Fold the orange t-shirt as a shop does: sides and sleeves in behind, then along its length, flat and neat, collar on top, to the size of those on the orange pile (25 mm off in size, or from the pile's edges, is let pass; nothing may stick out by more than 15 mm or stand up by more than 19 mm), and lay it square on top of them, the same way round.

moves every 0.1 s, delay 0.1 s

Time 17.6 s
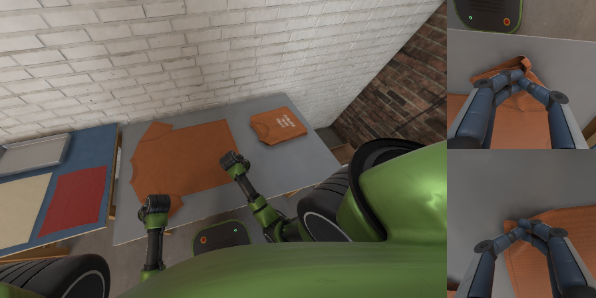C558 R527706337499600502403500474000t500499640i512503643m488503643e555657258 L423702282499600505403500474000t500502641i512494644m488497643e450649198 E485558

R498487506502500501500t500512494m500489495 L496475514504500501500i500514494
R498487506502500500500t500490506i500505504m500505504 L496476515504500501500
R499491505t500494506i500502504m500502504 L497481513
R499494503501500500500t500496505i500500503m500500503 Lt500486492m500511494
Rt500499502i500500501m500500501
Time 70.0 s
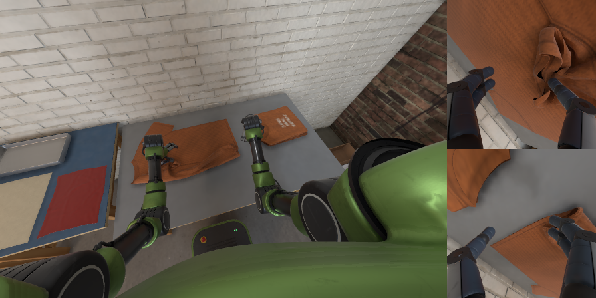C558 R538687401494598520473518405090t500446645i512553647m488553647e549653289 L422701370516584552450552431089t500554646i512448647m488448647e439650268 E485558

L508500512
L508500513
L508500513
L508500513
L508500513
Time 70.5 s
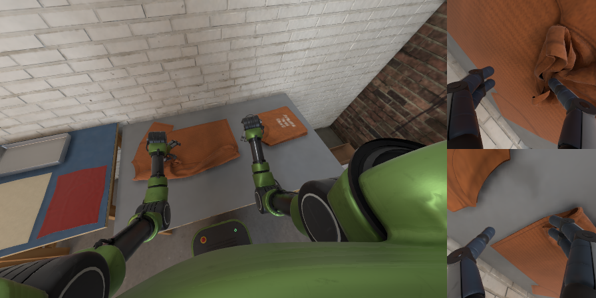C558 R538687401494598520473518405090t500446645i512553647m488553647e549653289 L425701375516584552450552431090t500554646i512448647m488448647e439648272 E485558

L507500512
L506500510
L505500508t500500499
L504499506
L503500503
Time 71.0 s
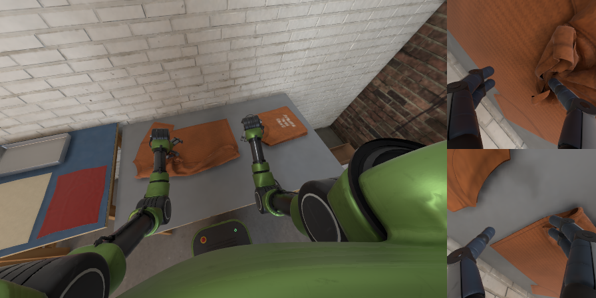C558 R538687401494598520473518405090t500446645i512553647m488553647e549653289 L427701380516584552450552431090t500555645i512448647m488448647e440646277 E485558

Lt500499500
hold
hold
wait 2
Lt500499501
hold
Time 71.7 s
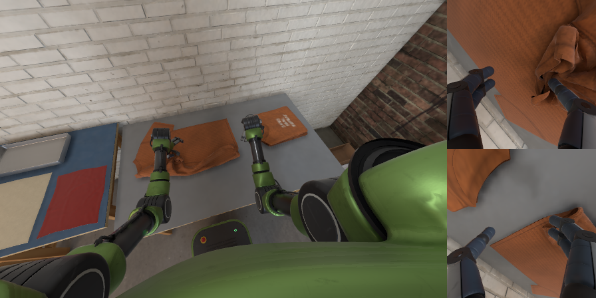C558 R538687401494598520473518405090t500446645i512553647m488553647e549653289 L428702380516584552450552431089t500554645i512448647m488448647e440645278 E485558

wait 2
L499494497
L498489495
L496481492
L493476489500500501500t500501500
L488473486500503504500
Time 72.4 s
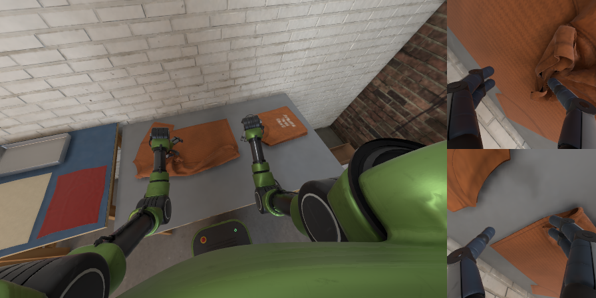C558 R538687401494598520473518405090t500446645i512553647m488553647e549653289 L428699379516584552450552431089t500553646i512448647m488448647e440646277 E485558

L483473482499506507500
L478475479499509511500
L473477477499511513500
L468479475498512514500
L465481475498512515500
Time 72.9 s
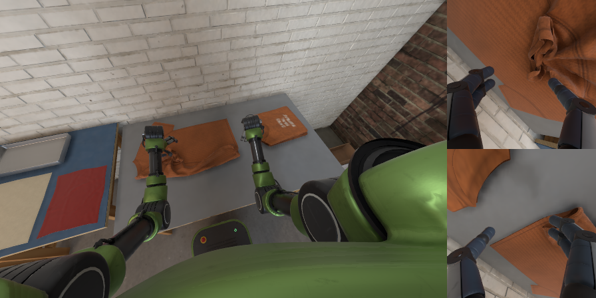C558 R538687401494598520473518405090t500446645i512553647m488553647e549653289 L421689373512586550440546435089t500554646i512448647m488448647e439648272 E485558

L463484473498512515500
L462486473499512515500
L462489473498512514500
L463492473498511513500
L464494473497510510500
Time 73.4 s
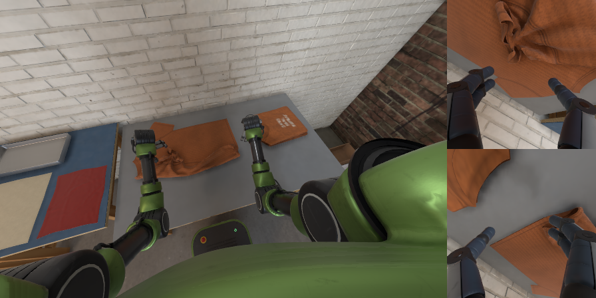C558 R538687401494598520473518405090t500446645i512553647m488553647e549653289 L406683363503588547422532446089t500554646i512448647m488448647e438651265 E485558

L465495473497510509500
L465495473496509507500
L465496473496509507500
L465496473496509507500
L465497472496509507500
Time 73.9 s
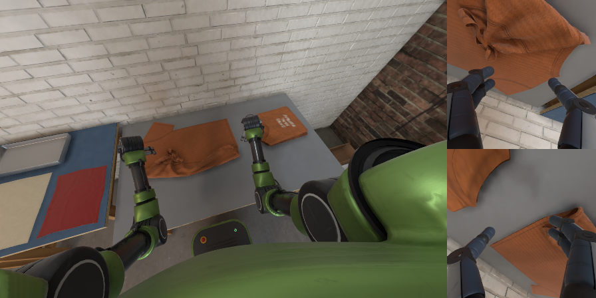C558 R538687401494598520473518405090t500446645i512553647m488553647e549652289 L392681353499590543412520457089t500554646i512448647m488448647e437653259 E485558

L464497472496509507500
L464497472496509507500
L464497472496509507500
L464498472496509507500
L464498472496509507500
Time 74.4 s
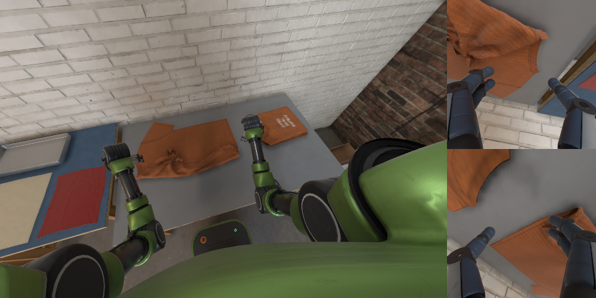C558 R538687401494598520473518405090t500446645i512553647m488553647e549652289 L378680343496592539406510467089t500554646i512448647m488448647e435654254 E485558

L465498472496508506500
L467498473496508506500
L470499475497507505500
L476499480497506505500
L482499484498504504500
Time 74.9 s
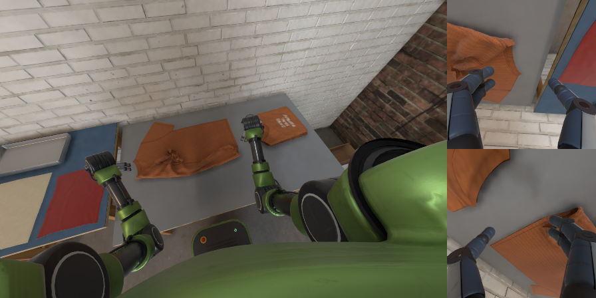C558 R538687401494598520473518405090t500446645i512553647m488553647e549652289 L364680332493594534402501478089t500554646i512448647m488448647e434654250 E485558

L489499490
hold
hold
hold
hold
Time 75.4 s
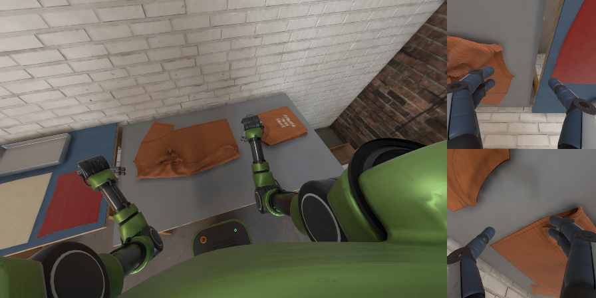C558 R538687401494598520473518405090t500446645i512553647m488553647e549653289 L360680328491594533402497482089t500554646i512448647m488448647e434654249 E485558

L504499503500501500500t500497500i500503500m500504500
L509499507t500489500i500511500m500511500
L515499513499501500500m500511500
L521499518499502500500t500489500i500511500m500512500
L527500523498502500500t500500499i500500499m500501500
L531500527498502500500t500493499i500506499m500506499
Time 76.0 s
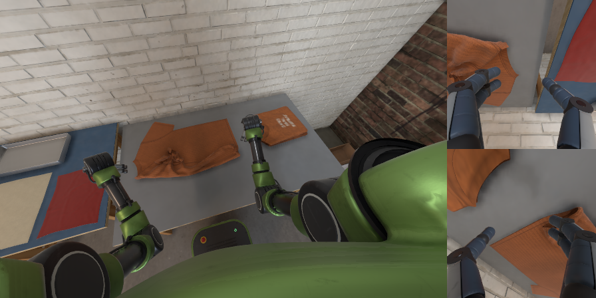C558 R538687401494598520473518405090t500446645i512553647m488553647e549653289 L364680333492594532401497483067t500543646i512459647m488460647e434654250 E485558

L534501529498502500500t500497500i500503500m500503500
L535501529498503500500t500495500i500505500m500505500
L535501530t500494500i500505500m500505500
L535502529498503501500t500485497i500512498m500512498
L535502529498503501500t500496500i500503500m500503500
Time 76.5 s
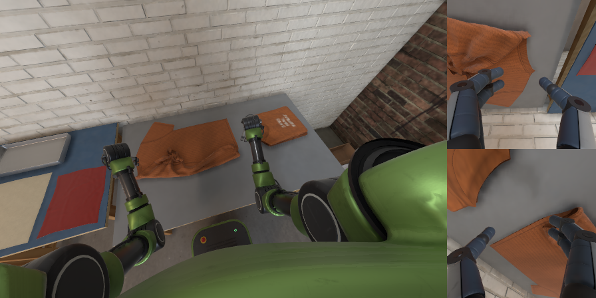C558 R538687401494598520473518405090t500446645i512553647m488553647e549652289 L377680344492595530401496487056t500537645i512464646m488465647e435654255 E485558

L534503529498503500500t500503500i500499500m500497500
L534503529498503500500i500495501m500494501
L534503528t500505501
L534504528498503500500
L534505528498503500500
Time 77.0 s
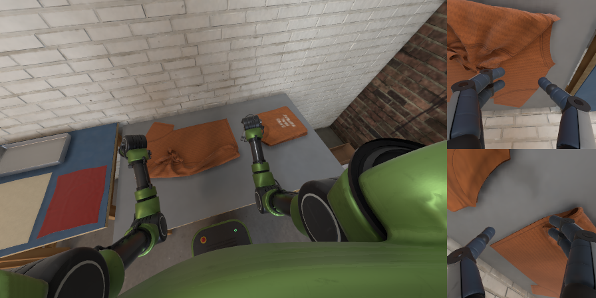C558 R538687401494598520473518405090t500446645i512553647m488553647e549652289 L390682355492596527401495490055t500537645i512465646m488465646e437652261 E485558

L534508528497504500500
L533511528497504500500
L533514527497504500500
L532516526497504500500
L530516524497504500500
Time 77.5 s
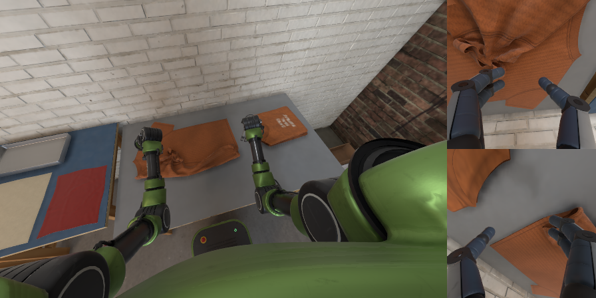C558 R538687401494598520473518405090t500446645i512553647m488553647e549652289 L403686366493597523400494495056t500537646i512464646m488465647e439649270 E485558

L527515522497503500500
L522512517498503500500
L517510512
L510506507
hold
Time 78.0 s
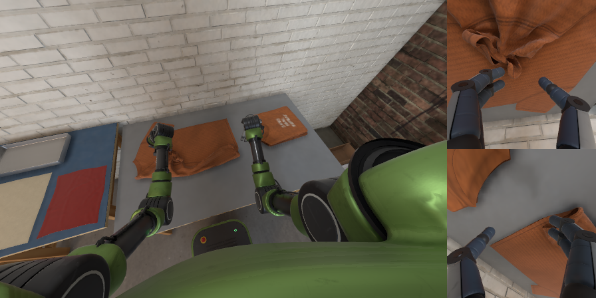C558 R538687401494598520473518405090t500446645i512553647m488553647e549653289 L412692374494598520400494499056t500537646i512464646m488465647e442646276 E485558

hold
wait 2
L501501500500499499500t500497500i500502500m500502500
L501503501499498499500t500489498i500508499m500508499
L503507503499496499500t500497499i500502500m500502500
L504510504499494498500t500488498i500510499m500510499
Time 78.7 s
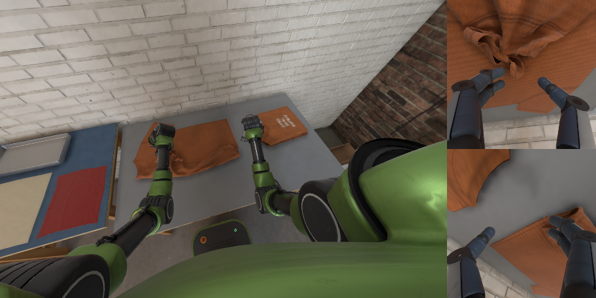C558 R538687401494598520473518405090t500446645i512553647m488553647e549653289 L413693375494598520400495499051t500535645i512466646m488466646e442645278 E485558

L504513505499493498500t500502501i500499501m500499501
L504516505498492497500
L504517504498491497500
L503518504498491497500i500498500m500498500
L503519503498493498500
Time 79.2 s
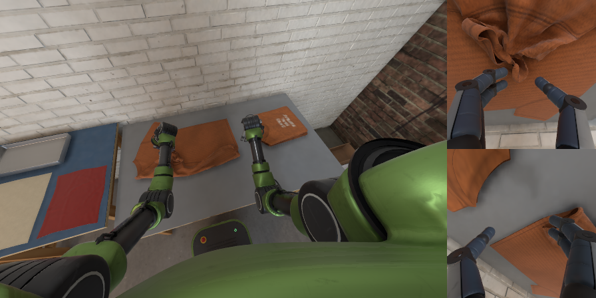C558 R538687401494598520473518405090t500446645i512553647m488553647e549653289 L415698377496598518401497490046t500532645i512469647m488469647e442643283 E485558

L502518503498495499500t500501500
L502518502498496499500
L501515501498497499500
L501513500
L500509500499499499500
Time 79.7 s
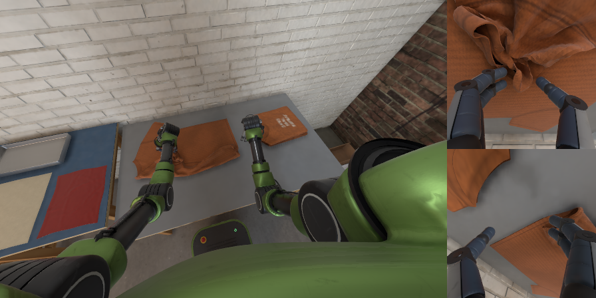C558 R538687401494598520473518405090t500446645i512553647m488553647e549653289 L416706378496599514402499482048t500533646i512468647m488468647e442639288 E485558

hold
L500502499
hold
hold
hold
